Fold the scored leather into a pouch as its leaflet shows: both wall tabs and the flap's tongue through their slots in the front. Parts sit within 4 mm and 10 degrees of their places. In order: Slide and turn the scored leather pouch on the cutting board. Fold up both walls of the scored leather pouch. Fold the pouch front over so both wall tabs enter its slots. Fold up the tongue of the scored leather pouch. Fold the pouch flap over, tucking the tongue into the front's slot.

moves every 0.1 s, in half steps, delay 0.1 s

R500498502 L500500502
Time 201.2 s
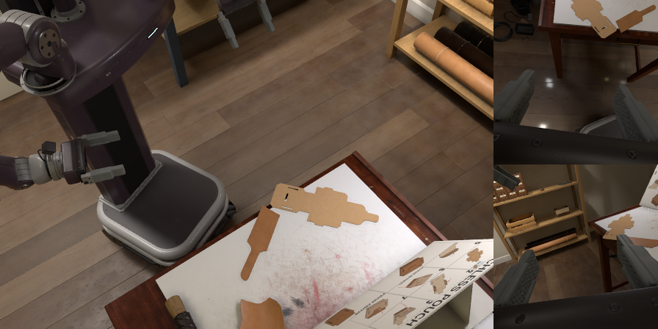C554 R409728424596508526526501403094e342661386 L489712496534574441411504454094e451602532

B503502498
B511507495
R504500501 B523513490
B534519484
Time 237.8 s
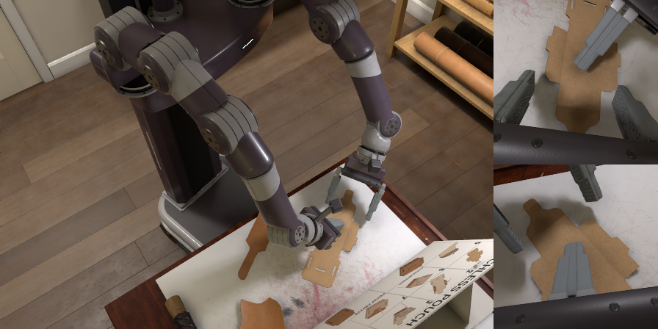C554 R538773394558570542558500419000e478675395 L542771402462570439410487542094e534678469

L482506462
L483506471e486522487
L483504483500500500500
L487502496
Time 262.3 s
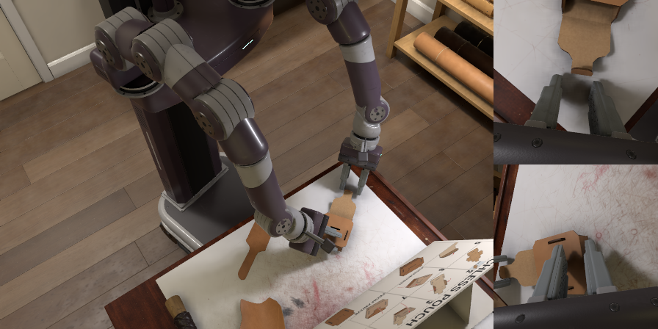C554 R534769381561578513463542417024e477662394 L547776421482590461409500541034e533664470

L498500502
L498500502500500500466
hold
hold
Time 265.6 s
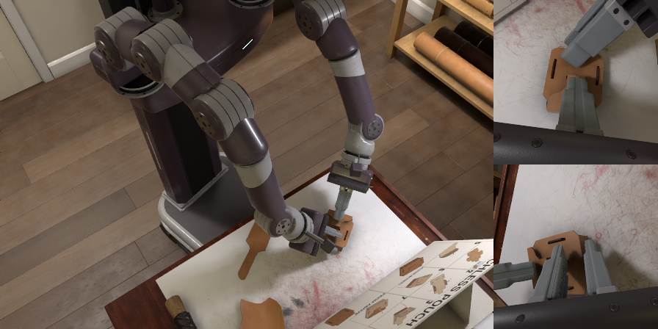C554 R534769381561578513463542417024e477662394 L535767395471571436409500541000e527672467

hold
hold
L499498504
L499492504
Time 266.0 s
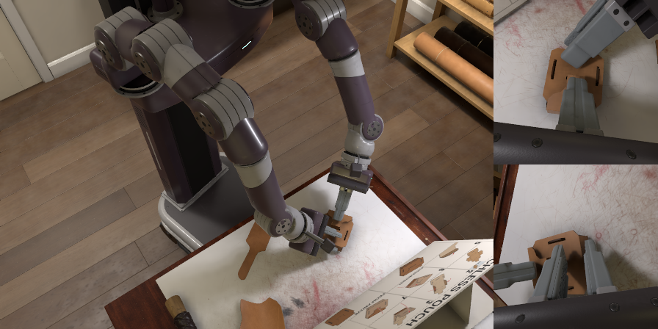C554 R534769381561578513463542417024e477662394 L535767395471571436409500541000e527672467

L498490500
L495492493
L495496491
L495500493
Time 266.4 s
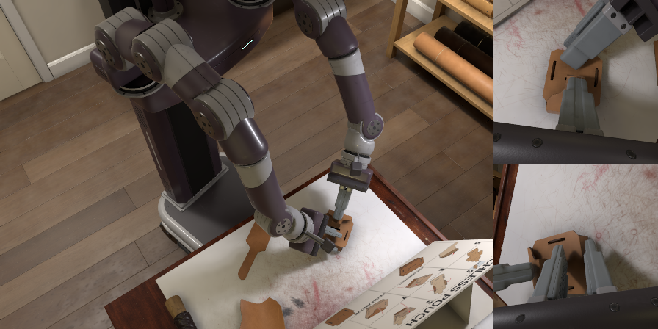C554 R534769381561578513463542417024e477662394 L535766394471571436409500541000e526671467

hold
hold
hold
L503500507
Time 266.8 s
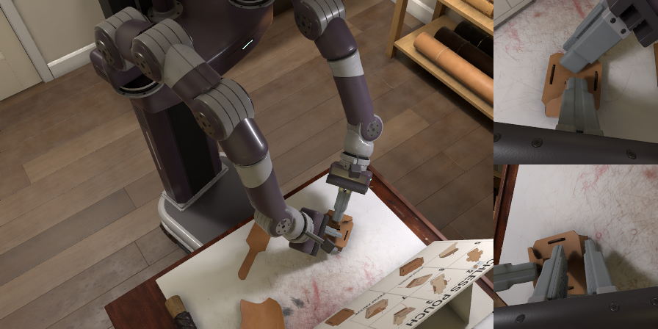C554 R534769381561578513463542417024e477662394 L534766394471571436409500541000e526671466

L506502513
L504504511
L501506504
hold
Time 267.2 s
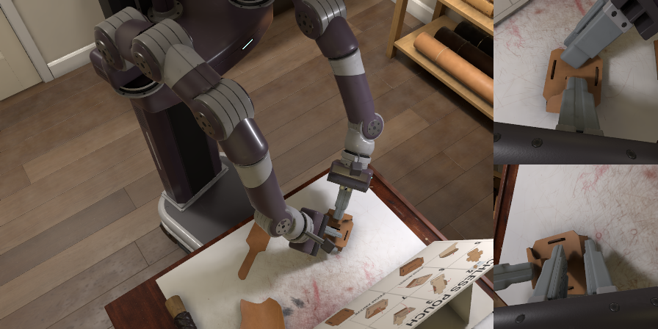C554 R534769381561578513463542417024e477662394 L535767395471571436409500541000e527672467

L498504500
L498504500
L498504500
hold
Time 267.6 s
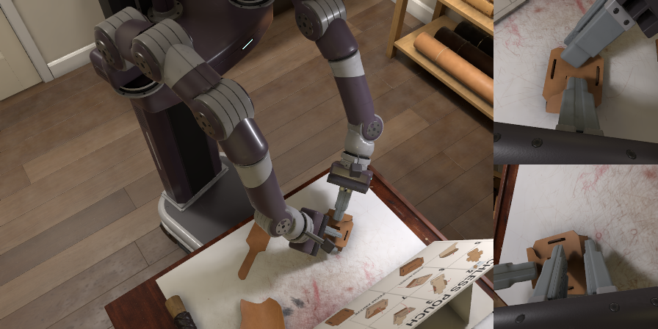C554 R534769381561578513463543417024e477662394 L535768395471571436409500541000e527672467

hold
hold
L500502500
L498504500
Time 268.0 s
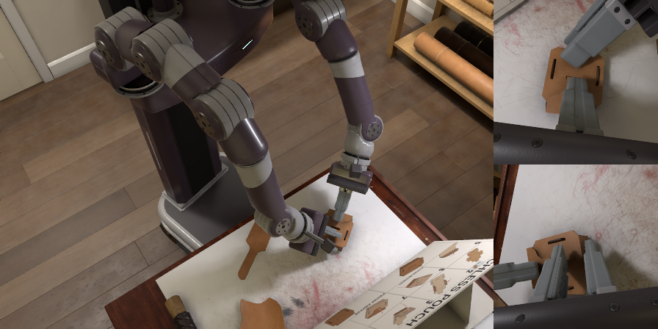C554 R534769381561578513463542417024e477662394 L535768395471571436409500541000e527673467

L498504500
L498504500
hold
hold
hold
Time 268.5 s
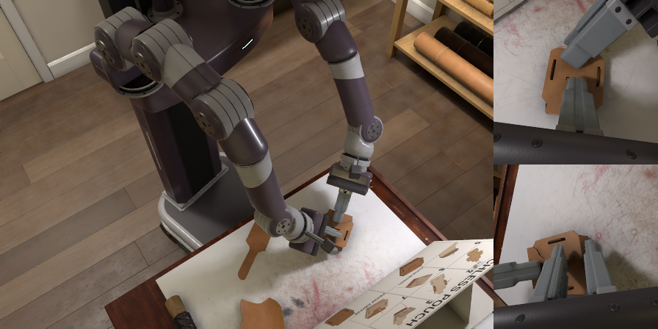C554 R534769381561578513463542417024e477662394 L535768394471571436409500541000e527673467

R494492499493500503500e502506502 L501490506502500498540e499494506
R487478492485500504540 L506476515504500499540
R468456474477502504540 L513460529504500499540
R450442463475502504540 L518458548504500499540
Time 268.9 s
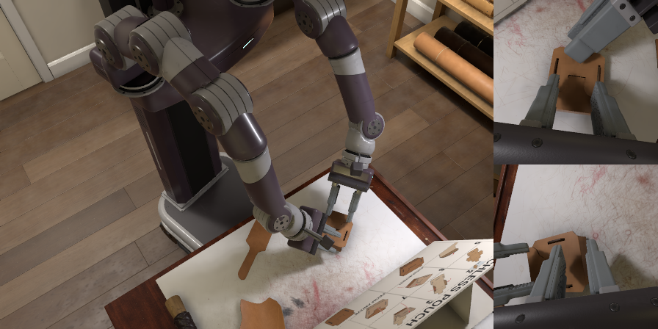C554 R530765379560580505462534414058e475656396 L536765397471572437409499541056e527668469

R444444460477502502536 L520460550503502496539
R448460463483502503500 L519472546502502498500
R461474469489500502500 L514484535504500501500
R475482480494500501500 L510492524
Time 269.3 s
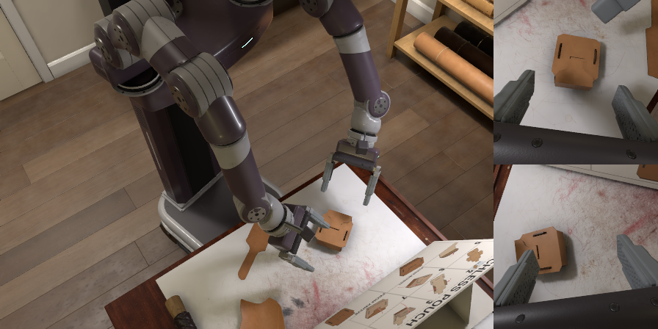C554 R520756371558581494461522411094e468647395 L540758407472574439409500541094e529660474

R485492491 L506494513
hold
hold
hold
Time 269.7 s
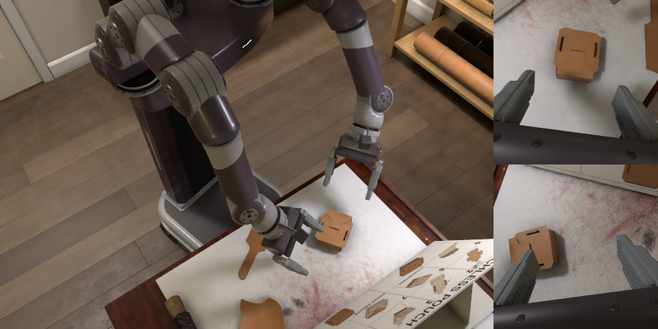C554 R518755369558581493460521411094e467646395 L541758408472574439409499541094e530659474

hold
R500498500
hold
hold
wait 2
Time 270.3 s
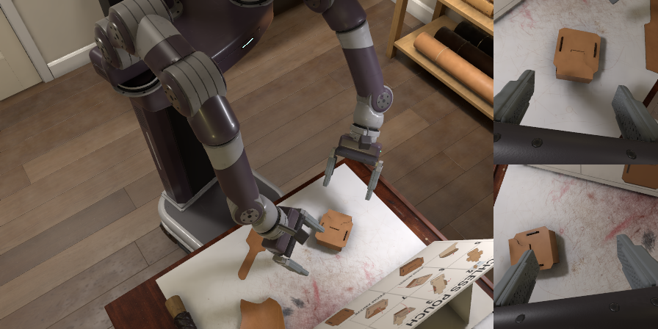C554 R518755369558581493460521411094e467646395 L541758408472574439409499541094e530659474

hold
hold
hold
hold
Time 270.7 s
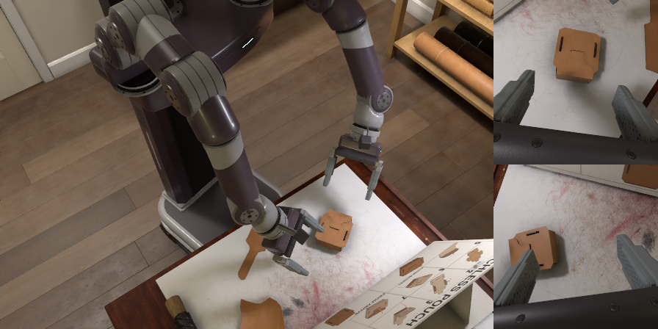C554 R518755369558581493460521411094e467646395 L541758408472574439409499541094e530659474

hold
hold
hold
hold
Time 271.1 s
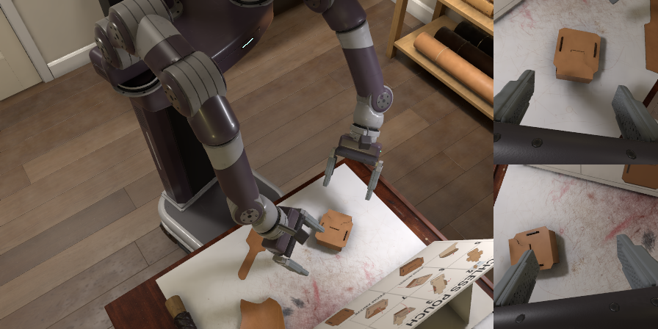C554 R518755369558581493460521411094e467646395 L541758408472574439409499541094e530659474

done
